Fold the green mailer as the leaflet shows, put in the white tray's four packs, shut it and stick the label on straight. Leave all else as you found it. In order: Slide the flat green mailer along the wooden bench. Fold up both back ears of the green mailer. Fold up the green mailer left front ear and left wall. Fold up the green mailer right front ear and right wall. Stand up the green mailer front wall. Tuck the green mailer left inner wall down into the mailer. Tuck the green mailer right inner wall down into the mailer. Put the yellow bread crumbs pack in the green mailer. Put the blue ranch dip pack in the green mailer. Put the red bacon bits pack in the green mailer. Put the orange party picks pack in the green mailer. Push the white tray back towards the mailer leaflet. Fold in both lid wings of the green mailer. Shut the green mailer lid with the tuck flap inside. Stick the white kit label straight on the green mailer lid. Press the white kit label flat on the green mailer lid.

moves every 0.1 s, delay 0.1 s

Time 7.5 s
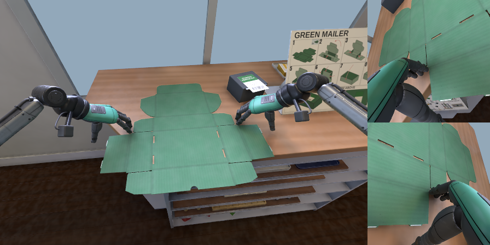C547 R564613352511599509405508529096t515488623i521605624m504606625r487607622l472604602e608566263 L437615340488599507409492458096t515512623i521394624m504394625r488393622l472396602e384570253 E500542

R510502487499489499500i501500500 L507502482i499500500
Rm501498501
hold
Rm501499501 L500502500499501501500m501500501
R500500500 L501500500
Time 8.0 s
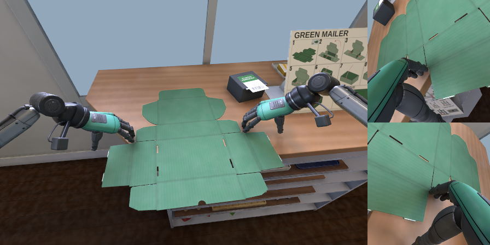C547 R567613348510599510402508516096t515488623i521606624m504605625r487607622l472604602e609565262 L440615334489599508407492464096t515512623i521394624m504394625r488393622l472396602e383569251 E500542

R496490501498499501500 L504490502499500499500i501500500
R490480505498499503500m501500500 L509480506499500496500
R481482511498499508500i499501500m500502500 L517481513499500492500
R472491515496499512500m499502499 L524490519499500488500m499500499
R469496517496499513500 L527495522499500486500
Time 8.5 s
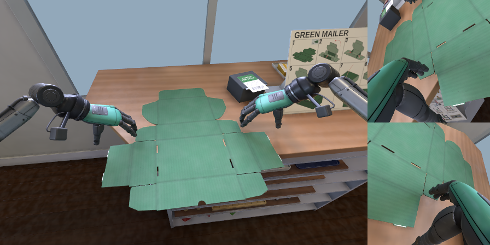C547 R560607351501600507401500515096t515488623i521606624m505605626r487607622l472604602e604566268 L446608338497600506407500464096t515512623i521394624m505394626r488393622l472396602e387572257 E500542

R471496517496500512500 L526496521499500486500
R482498510498500508500 L516498512m500499500
L505499503500499497500
hold
L500499499501500500500
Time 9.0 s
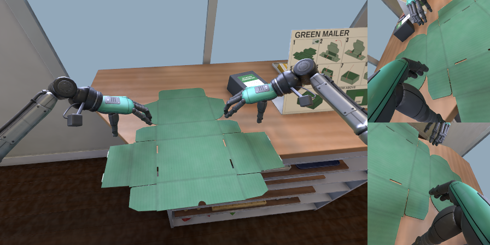C547 R550606356486599502402486514096t515488623i521605625m504606625r487607622l472604602e598568273 L455607345513599505408514463096t515512623i521394624m504394625r488393622l472396602e392575261 E500542

hold
hold
Li499500500m500507500r500502500
Li497500500m500533495r500520501l501508504
Li495500500m501555473r501552487l503537506
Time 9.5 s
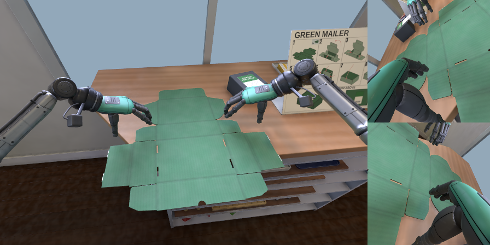C547 R550606356486599503402486514096t515488623i521605625m504606625r487607622l472604602e598568273 L455607345513599506408514463096t515512623i521394624m504399625r488395622l472396602e392575261 E500542

Li495501500m502550457r502561457l507561486
Lm501526461r502540448l506552460
Lr502512463l504525456
Lm501502493r501501488l500503475
Lm501501495r500500498l500500492
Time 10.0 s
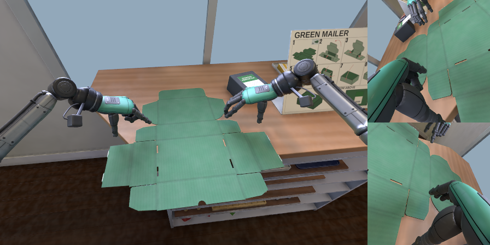C547 R550606356486599503402486514096t515488623i521605625m504606625r487607622l472604602e598568273 L455607345513599506408514463072t515512623i515395624m506456579r490460570l479462567e392575261 E500542

Lr500500498l501500498
Rm500493501r500499500 Lr500500497l500500496
Ri498501499m500467495r500480501l501492504 Ll500499497
Ri496501499m501445473r501448487l503463506 Ll500500498
Ri495502499m502450456r502438457l507439486 Lr500500499l500500499
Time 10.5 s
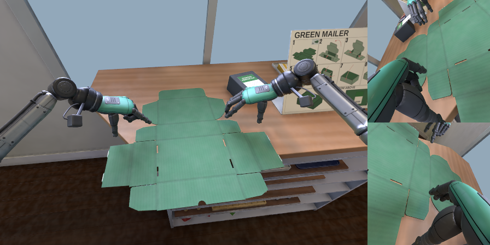C547 R550606356486599503402486514096t515488623i520604625m504593625r487601622l472602603e598568273 L455607345513599506408514463071t515512623i515395624m507457575r490460567l479461560e392575261 E500542

Ri498503499m501474461r502460448l506448460
Ri498504499m500494479r502488462l504475456
Rm501498493r501499488l500497472
Rm500499495r500500498l500500492
Rt500502501i500497501r500500497l500501496 Lt500497501i500503501
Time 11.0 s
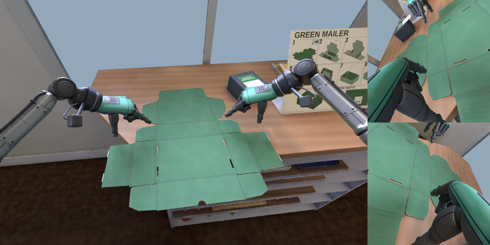C547 R550606356486599503402486514072t515488623i516604624m506544578r490540569l479538564e598568273 L455607345513599506408514463071t515512623i515395624m507457575r490460566l478461559e392575261 E500542

R499501500t500508501i500492501 L500501500t500492501i500508501
R498502500t500512501i500488501 L501503500t500489501i500511501
R498503500t500513501i500491500 L502504500t500488500i500512498
R498503500i500495498 L502503500t500490497i500512491
R498503500i500493490 L502503500t500490491i500513484
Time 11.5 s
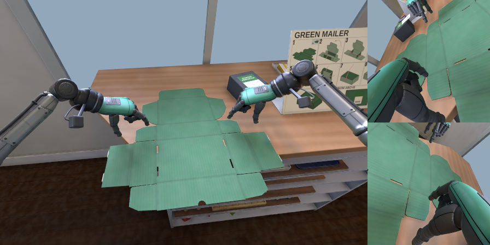C547 R549607356486599503402486514050t515502627i516590626m506543574r490540566l478539560e598568274 L456608345513599506408514464050t515499624i515410624m507457575r490460566l478461559e393576261 E500542

R499503500t500501497i500489483 L501503500t501488483i501510485
R499503500t500505493i500490484 L501503500t500491486i500503493
R498503500t500510485i500498492 L502503501i500501498
R498503500t500510484i500499497 L502503501t499499500i500501499
R499503500t500508495i500497499 L502503500t500496501i501506498m500500498r500499498l501499499
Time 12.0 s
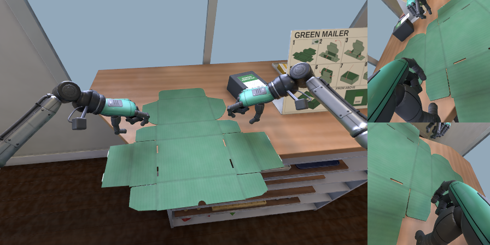C547 R548609356486599503402486514034t516512614i516578608m506543574r490540566l478539560e597569274 L456610345513599506408514464030t516484607i516422608m507457575r490460566l478461559e393577261 E500542

R499503500t500507504i502490497m501500498r500501498l501500498 L502503500t500498499i500501500m500500499r500499500l501500500
R498503500t500500499i500500501m501500500r499500500l501500500 L501503500t501500498i500499500m499500500r500500501
R498503500t500502496i500498500m500500499r500500499l501500500 L501503501l500500501
R498503500t500498494i499505501m500500501r500500501l500500501 L502503501m500500501
R498503500 L502503500
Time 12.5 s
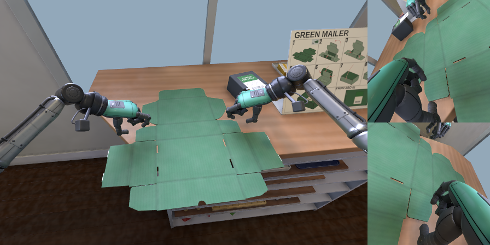C547 R547611356486599503402486514025t516518609i516574607m506543573r490540565l479539559e596570274 L457612346513599505408514464028t516483607i516423607m506457574r490460566l479461560e394577262 E500542

R498503500 L502502500
R499503499 L502503500
R499503499 L501503501
R499502500
hold
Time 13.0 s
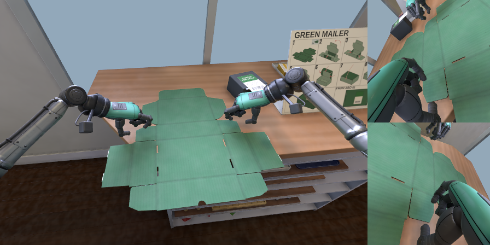C547 R546613356486599503402486514028t516517607i516577607m506543574r490540566l479539560e596570274 L458614346513599506408514464029t516484607i516423607m506457574r490460566l479461560e395578262 E500542

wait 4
R500499499
hold
R500499499
hold
hold
R500506500 L501506500
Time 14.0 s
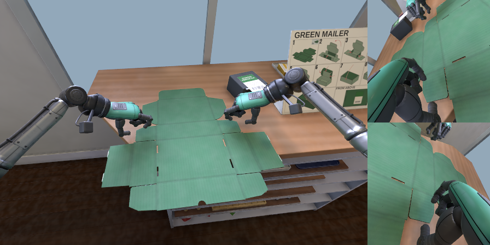C547 R546612356486599503402486514028t516517607i516577607m506543574r490540566l479539560e596570273 L458614346513599506408514464029t516484607i516423607m506457574r490460566l479461560e395578262 E500542

R499513501 L501513501
R497514501 L502513501
R496509501 L504510501
R493504500 L507505501
R491501499 L509501501
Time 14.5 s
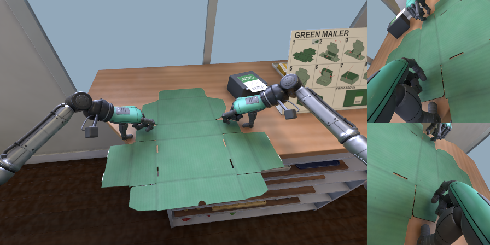C547 R544618356486599502402486514029t516517607i516577607m506543574r490540566l479539560e594572274 L460619346513599505408514464029t516484607i516423607m506457574r490460566l479461560e397580262 E500542

R491498498e501498501 L509498501
R493496499 L507495501
R495492499 L505492500
R495489499 L505489500t500498499
R495487499500500501500 L505487500500500499500
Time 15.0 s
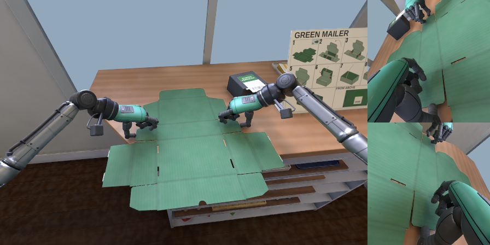C547 R542615356487599503402487514031t515514608i516577607m506543574r490540566l479539560e595571274 L463616347512599505408514464031t516486608i516423607m506457574r490460566l479461560e398579263 E500542

R494486499500500503500t502503498 L505485500501500497500t500496498
R493483499501500507500t502504498 L506482500503500493500
R491480498502500512500 L508480500504500488500t501496498
R488481498502500517500t501504498 L511480500506500485500t501496498
R487483498502500519500 L513482500507500483500
